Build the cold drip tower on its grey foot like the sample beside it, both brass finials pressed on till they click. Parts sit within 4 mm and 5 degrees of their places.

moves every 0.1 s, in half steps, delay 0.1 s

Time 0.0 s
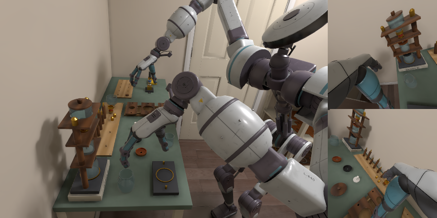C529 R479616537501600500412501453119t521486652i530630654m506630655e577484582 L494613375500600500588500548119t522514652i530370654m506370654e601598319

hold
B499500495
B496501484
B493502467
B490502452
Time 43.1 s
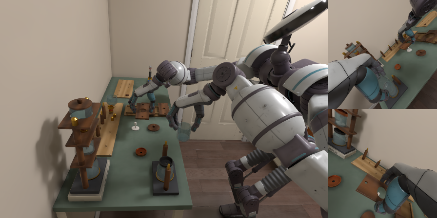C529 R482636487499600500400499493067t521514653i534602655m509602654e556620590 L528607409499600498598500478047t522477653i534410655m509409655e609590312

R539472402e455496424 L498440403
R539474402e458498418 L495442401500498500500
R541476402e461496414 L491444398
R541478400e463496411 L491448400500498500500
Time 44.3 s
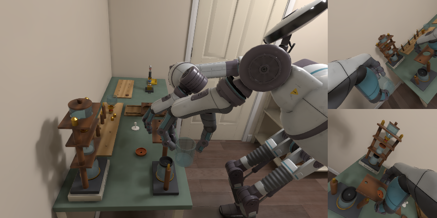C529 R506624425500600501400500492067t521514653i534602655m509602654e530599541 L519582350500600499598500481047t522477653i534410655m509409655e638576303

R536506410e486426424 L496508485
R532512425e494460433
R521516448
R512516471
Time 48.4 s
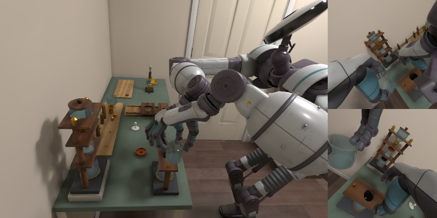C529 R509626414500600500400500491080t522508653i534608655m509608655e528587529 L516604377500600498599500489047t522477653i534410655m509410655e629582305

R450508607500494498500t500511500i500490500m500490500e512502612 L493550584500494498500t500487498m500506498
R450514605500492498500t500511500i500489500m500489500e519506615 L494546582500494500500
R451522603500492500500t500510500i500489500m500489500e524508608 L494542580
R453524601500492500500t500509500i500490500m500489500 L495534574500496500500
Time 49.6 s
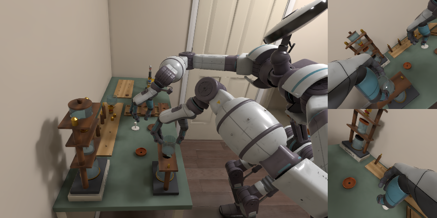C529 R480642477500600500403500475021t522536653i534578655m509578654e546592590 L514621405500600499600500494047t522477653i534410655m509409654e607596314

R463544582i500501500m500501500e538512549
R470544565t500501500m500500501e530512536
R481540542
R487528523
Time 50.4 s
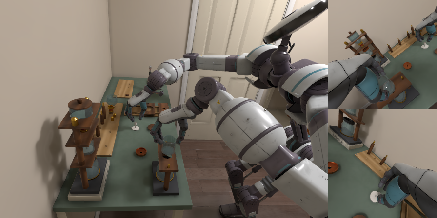C529 R472655495500600500404500473021t521537653i534579655m509579655e556596602 L514621405500600499600500494047t522477653i534410655m509409654e606596314

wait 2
R500502500
hold
R500500500
hold
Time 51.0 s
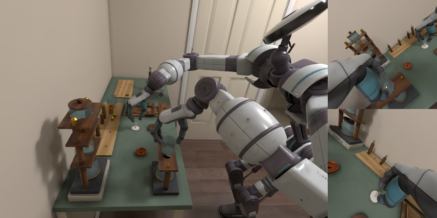C529 R472655495500600500404500473021t521537653i534579655m509579655e556596602 L514621405500600499600500494047t522477653i534410655m509409654e606596314

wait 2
R500510500 L498508502
R498520500 L496516501
R498528500 L496518501
R500528500t500502500i500498500m500498500 L498512500
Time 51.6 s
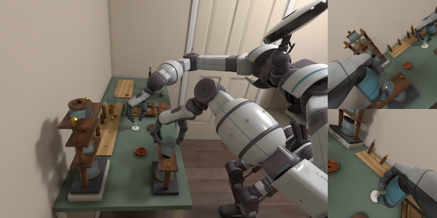C529 R472657495500600500404500473021t521537653i534579655m509579655e556597602 L514622405500600499600500494047t522477653i534410655m509409654e606597314

R502522500t500505500i500495500m500495500 L500510500
R500514500t500505500i500495500m500494500 L500512500
R500506500t500505500i500495500m500494500 L500512500
R500504500t500504500i500495500m500494500 L500510500
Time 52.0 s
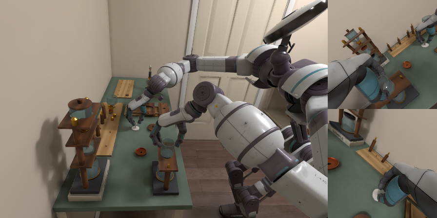C529 R472661495500600500404500473013t521541653i534575655m509574655e556599602 L513625405500600499600500494047t522477653i534410655m509409654e607598314

Rt500504500i500495500m500494500 L500506500
Rt500502500i500494500m500494500 L500504500
Rt500499500i500494500m500500499
Rt500504499i500499499m500497498
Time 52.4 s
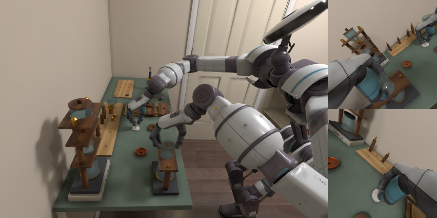C529 R472662495500600500404500473004t522544654i534569655m509569656e556599601 L513627405500600499600500494047t522477653i534410655m509410654e607598314

Rt500509497i499499498m500496497
Rt500511497i499499499m500495498
R500498500t500509497i499498499 Lt501491499i499505499m500505499
R500492500i499497499m499495498 Lt500497500i500502500m500502500
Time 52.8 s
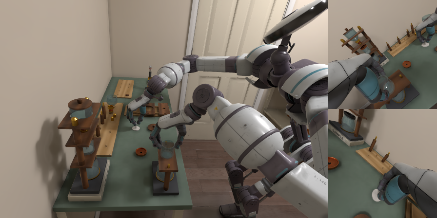C529 R472662495500600500404500473002t522546653i534567654m509568655e556599601 L513627405500600499600500494047t522477653i534410655m509410654e607598314

R500484500t500507498 Lt500501500i500499500m500499500
R502470496500498500500e496480501
R505456489 L500498500i500499500m500499500
R511442475500496500500 Lt500501500i500499500m500499500
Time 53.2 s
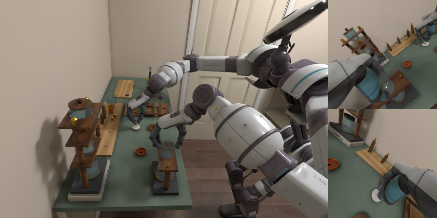C529 R472659494500600500404500473001t522546653i533567654m509568655e556598602 L513627405500600499600500494050t521479653i534409655m509408655e607598314

R519436458500492500500 Lt500503500i500497500m500497500
R527428443500490500500 L500492500t500507500i500492500m500493500
R533426430500488498500e470468468 L500482500t500505500
R536428422500488498500e467466461 L500462498t500501500
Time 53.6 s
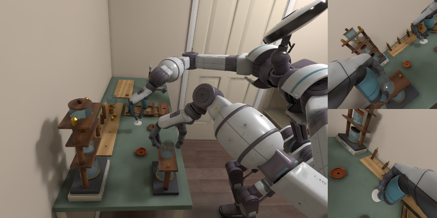C529 R475646487500600500405500468001t522546653i533567654m509568655e553593599 L513626405500600499600500494057t521482653i534405655m509404655e607598314

R538436420500488500500e465470455 L501444496
R541440417500486500500t499507498e466474453 L502426484500502500500
R541442415500484500500e464474447 L504420466500504500500
R541444413500484498500e465474443 L507432432500506500500
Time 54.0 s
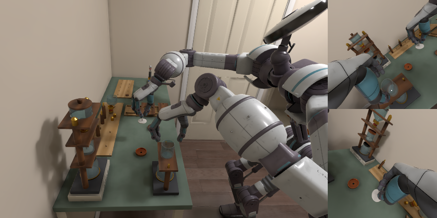C529 R483632470500600500408500460001t522546653i533567654m509568655e546587590 L513615404500600499600500494062t521483653i534401655m509401655e605595314

R544446411500484498500e465476439 L510460405500508500500
R546450409500484500500e467476439 L510490388500508500500
R546454407500484500500e468476433 L511514384500508500500
R546458407498486500500e469478425 L511528386500508500500
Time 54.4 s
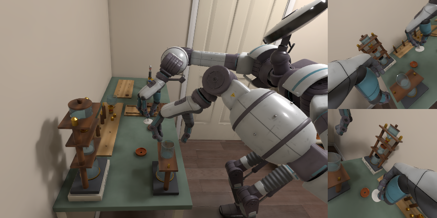C529 R492621452500600500414500449001t522546653i533567654m509568655e538581578 L515606386500600498599500489062t521483653i534401655m509401655e619587308

R544460407498486500500e471478424 L510538390500506500500
R544464407500486498500e473480424 L510546392500506500500
R544466405500486498500t498507498e475480414 L509548396500506502500
R547472403498488500500e479482415 L507546412
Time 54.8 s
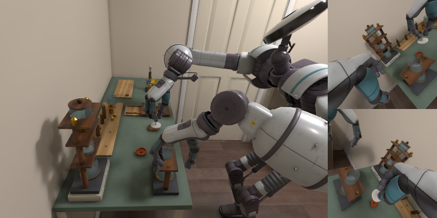C529 R502612433500600500419500441001t522546653i533567654m509568655e532577562 L517613363500600498599499483062t521483653i534401655m509401655e639580303

R549480403498490500500e483482415 L507540432502502500500
R543488413e486488418 L504532456
R536496426500496500500e490494424 L501526476
R525504447e494500449 L499514490498500502500
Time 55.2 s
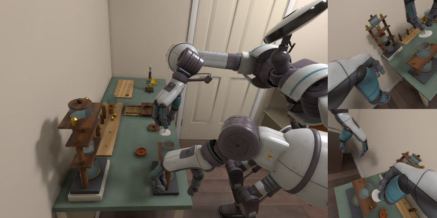C529 R511608413501600500424501435001t522546653i533567654m509568655e528573544 L518622348500600499598499481062t521483653i534401655m509401655e649575302

R516508466 L500504498
R508508485
R505508495
hold
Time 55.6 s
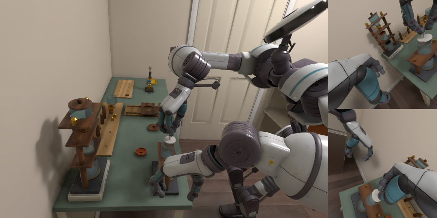C529 R515609404501600500424501435001t522546653i533567654m509568655e527573536 L518624347500600498598500481062t521483653i534401655m509401655e650575302

hold
hold
hold
hold
R496510503499500504500
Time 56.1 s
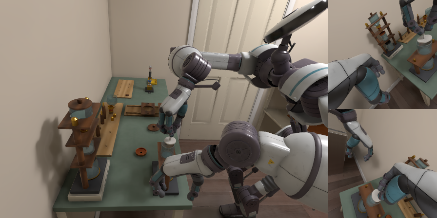C529 R515609404501600500424501435001t521546653i533567654m509568655e527574536 L518623347500600498598500481062t521483653i534401655m509401655e650575302

R491518505499500506500t498507498i500498500
R493518505497500506500
R498512502
R500512500
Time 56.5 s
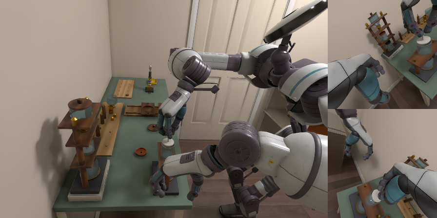C529 R514612405497600499424497435001t521546653i534567655m509568655e527575538 L518623347500600498598500481062t521483653i534401655m509401655e650575302

R500514500
R500518500
R500522500
R500528500
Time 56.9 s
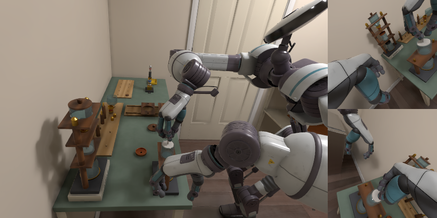C529 R514616405497600499424497435001t521546653i534567655m509568655e527578538 L518623347500600498598500481062t521483653i534401655m509401655e650575302

R500532500
R500528500e500508502
R500518500
R500508500
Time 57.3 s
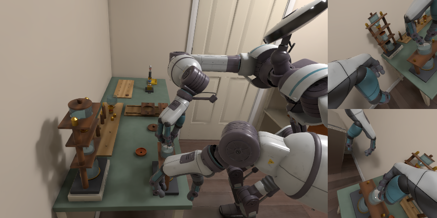C529 R514621405497600499424497435001t521546653i534567655m509568655e528581538 L518624347500600498598500481062t521483653i534401655m509401655e650575302

R500504500
hold
hold
Rt498505498i500499499m500496498
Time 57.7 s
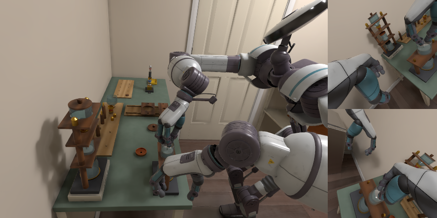C529 R514622405497600499424497435001t521546653i534567655m509568655e528581538 L518623347500600498598500481062t521483653i534401655m509401655e650575302

Rt499502500i500499500m500499500
Rt500499500i500501500m500501500
R500498502
Rt500499500i500501500
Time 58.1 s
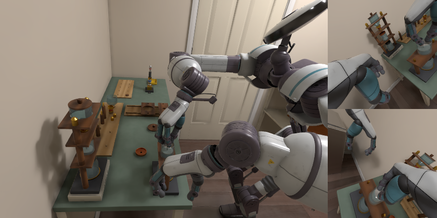C529 R514622405497600499424497435003t521545653i534567655m509570655e528581538 L518623347500600498598500481062t521483653i534401655m509401655e650575302

R500496500i500502500m500501500
R500492498t500497500i500504500m500503500
R498482500t500493500i500510500m500509500 L500498502t500497500i500502500m500502500
R494464501t500494500i500508500m500507499 L502484512t500494500i500505500m500506500
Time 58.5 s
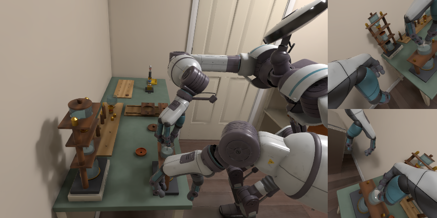C529 R514621405497600499424497435008t521542653i534571654m509572655e528581538 L518623347500600498598500481062t521483653i534401655m509401655e650575302

R485448506500502500500t500498500m500504500 L502468529500498500500t500491500i500509500m500509500
R462442513500504500500i500501500 L503462555500496500500t500489500i500510500m500510500
R434444524502506498500t500499500i500501500m500501500e500464512 L502466581500496500500t500491500i500506500m500505500
R411458535500508498500t500495500i500505500m500504500e501472520 L497474602500494500500t500497500i500506500m500506500
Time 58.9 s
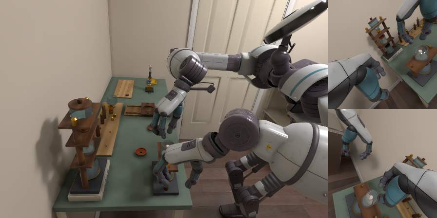C529 R509611407497600499423497436018t521539653i534577654m509578655e527576539 L519617355499600498599500483041t522472653i534411655m509411655e648576302

R400472544500510500500t500493500i500507500m500506500e502484529 L490482612500492498500t500497500e422536510
R397488551500512500500i500505500m500505500e504496531 L483488615500492498500t500498499i500503499m500503499
R396494557500512500500e506500535 L477490614500492500500t500499500i500501500m500501500
R401506562500512500500e506506535 L471498613500492500500t500499500
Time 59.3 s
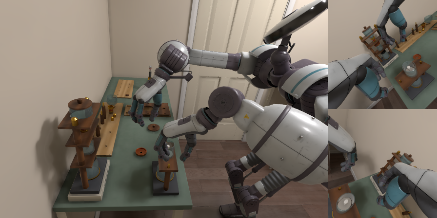C529 R488605416498600500419498442031t521532653i534584654m509584655e528572544 L517614378500600498599500488032t522469653i534416654m509416654e633583304

R405510566500512500500e506508535 L464500610500492500500
R406514571500512502500e506510535 L454502607500492500500
R410518573500514502500e506510533 L447506602498492500500
R413520578500514500500e508510535 L439506599500492500500
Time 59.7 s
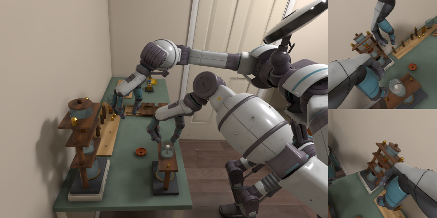C529 R468608430499600500414499449032t521532653i534584654m509584655e529573551 L509614400500600499600500495032t522468653i534416655m509416655e608593313

R417522578500514500500e508510533 L431508594500490500500
R421526583500514500500e510514536 L425510585500490500500
R427526585500514502500e510514536 L417512580498490502500
R430528590500514502500e510516536 L410514571500492502500
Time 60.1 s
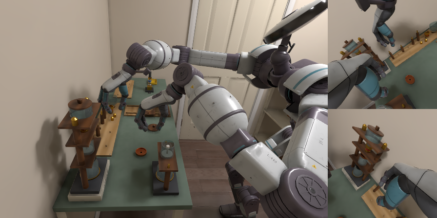C529 R451612447500600500409500458032t521532653i534584654m509584655e531576557 L494615419501600499600499502032t522468653i534416655m509416655e584599328

R434530590500514500500e510516534 L405516564500492502500
R438530593500512500500e512516536 L400516554500490502500
R441532595500512500500e513514538 L397518547500490502500
R447534600500512500500e515514540 L392520539500492502500
